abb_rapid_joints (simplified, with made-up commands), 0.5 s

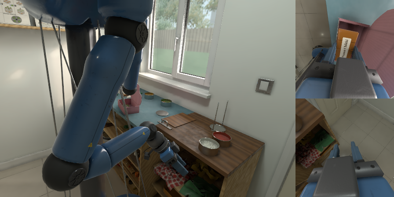R joints -51 -39 128 -42 -69 62, 311 -149 929, 70 -12 -71, -8 -99 9, 39. L joints 102 22 91 -1 -106 12, -31 707 980, -4 12 -99, 91 41 1, 51. Torso joints 772. Base. Camera 125 -672 1416, 4 94 -33, 100 -3 5
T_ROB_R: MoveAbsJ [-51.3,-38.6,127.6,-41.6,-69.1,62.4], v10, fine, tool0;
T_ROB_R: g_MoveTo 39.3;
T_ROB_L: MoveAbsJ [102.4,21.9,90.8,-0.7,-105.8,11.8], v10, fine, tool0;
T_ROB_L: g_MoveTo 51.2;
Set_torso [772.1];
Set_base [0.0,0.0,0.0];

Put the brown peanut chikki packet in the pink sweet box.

T_ROB_L: MoveAbsJ [101.4,20.6,83.1,0.3,-103.7,11.4], v150, fine, tool0;
T_ROB_L: g_MoveTo 45.3;
Set_base [0.1,0.0,0.0];
